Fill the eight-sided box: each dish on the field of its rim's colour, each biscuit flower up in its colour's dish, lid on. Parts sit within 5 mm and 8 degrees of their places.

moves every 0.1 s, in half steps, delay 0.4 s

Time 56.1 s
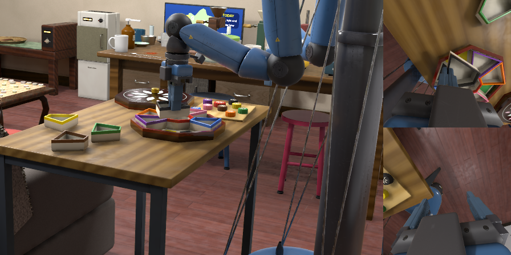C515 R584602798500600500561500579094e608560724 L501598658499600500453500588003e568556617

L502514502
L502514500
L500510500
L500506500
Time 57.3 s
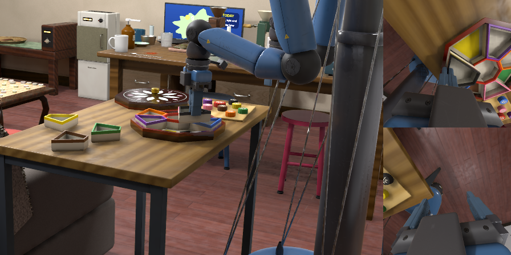C515 R584602798500600500561500579094e608560724 L507602659500600500459500591003e571555612

L502526500
L502522500
L502518500
L500514502
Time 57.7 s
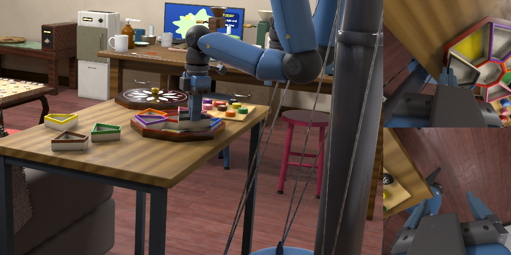C515 R584602798500600500561500579094e608560724 L507607659500600500459500591003e572554612

L502510500
L500506500
L500504500
hold
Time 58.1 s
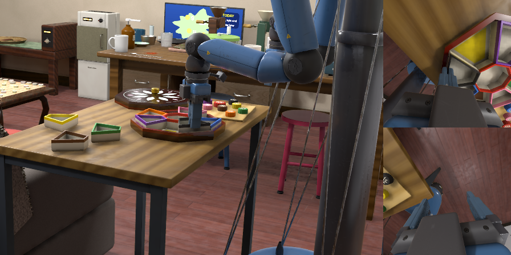C515 R584602798500600500561500579094e608560724 L507612659500600500459500591003e572554612

hold
L500498500500500500513
hold
L500496500
L500494500
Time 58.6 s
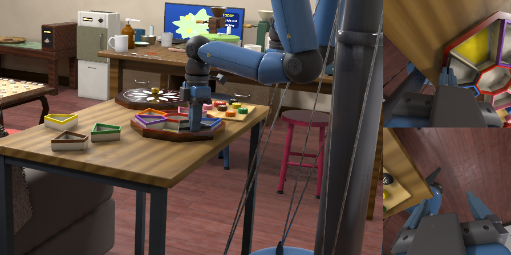C515 R584602798500600500561500579094e608560724 L507613659500600500459500591003e572554612

L500490500
L500482500
L496462500500498500500
L488448497500494500500
L461454494500482500500
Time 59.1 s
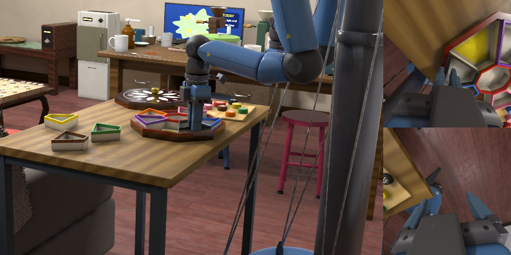C515 R584602798500600500561500579094e608560724 L507612659500600500459500591016e572554612

L431472493500468500500
L403488493500454500500
L382496489498444498500
L372498486498438500500
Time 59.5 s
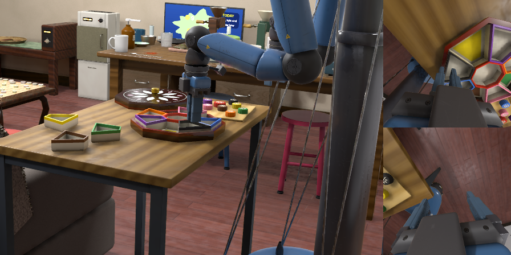C515 R584602798500600500561500579094e608560724 L503603658500600500453499588016e570556615

L372500486500438500500
L374500486500440500500
L374498486500440502500
L376498487498440502500
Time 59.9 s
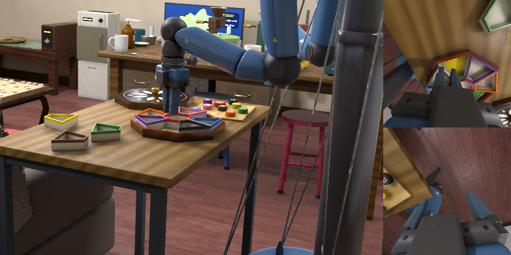C515 R584602799500600500561500579094e608560724 L483601657500600500426500567016e552560629

L382500489498444502500
L409502492500456502500
L437504495500470502500
L470518499500484502500
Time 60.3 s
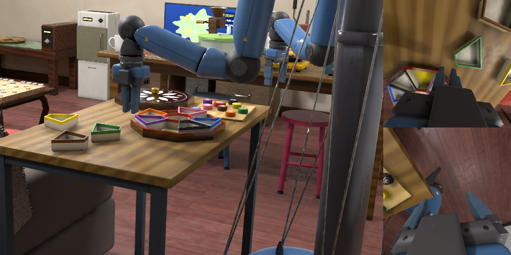C515 R584602798500600500561500579094e608560724 L455601653501600501404500527016e527559635

L490530501
L500530502
L502522500500500500500
L502512500
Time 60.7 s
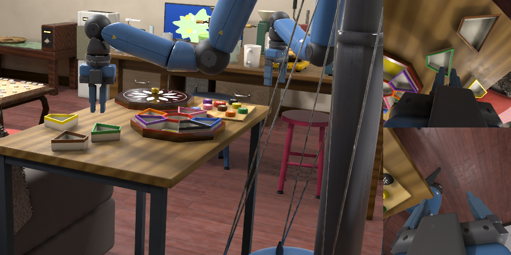C515 R584602798500600500561500579094e608560724 L436602651500600500400500497016e514555637

L500504500
hold
hold
hold
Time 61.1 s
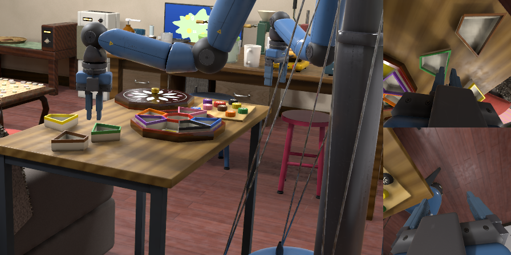C515 R584602798500600500561500579094e608560724 L436608651500600500400500496016e515555637

hold
L500508500
L500518500
L500526500
L502528500
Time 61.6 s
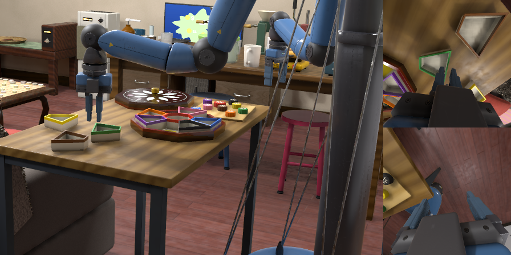C515 R584602798500600500561500579094e608560724 L436608651500600500400500496016e514555637

L500522500
L500516500
hold
hold
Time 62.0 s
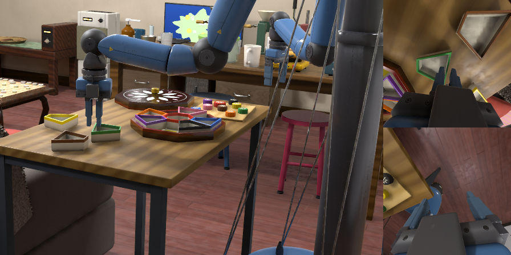C515 R584602798500600500561500579094e608560724 L436614651500600500400500496016e515555637

hold
hold
L500500500500500500493
hold
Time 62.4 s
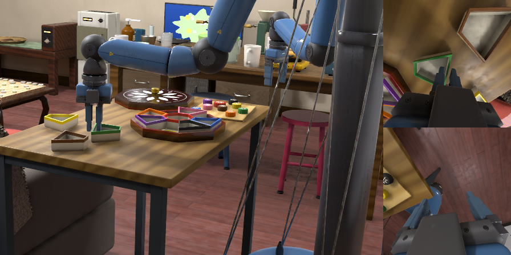C515 R584602798500600500561500579094e608560724 L436615651500600500400500496016e515555637

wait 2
L500498500500500500496
hold
L500498500500500500497
L500490500
L500478500
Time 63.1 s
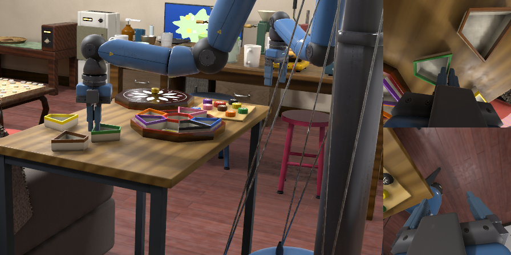C515 R584602798500600500561500579094e608560724 L436615651500600500400500496004e515555637

L504458504500502500500
L507440509500506500500
L521436528500516500500
L537444548500526500500
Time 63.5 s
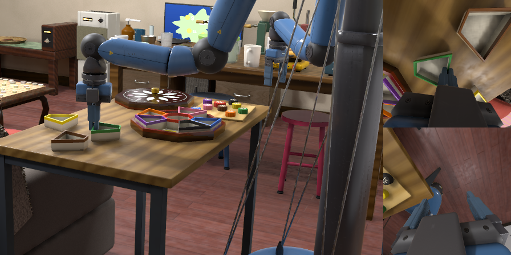C515 R584602798500600500561500579094e608560724 L436613651500600500400500496003e515555637

L552466569500536500500
L561486584500544498500
L568496589500548498500
L568498591500550500500
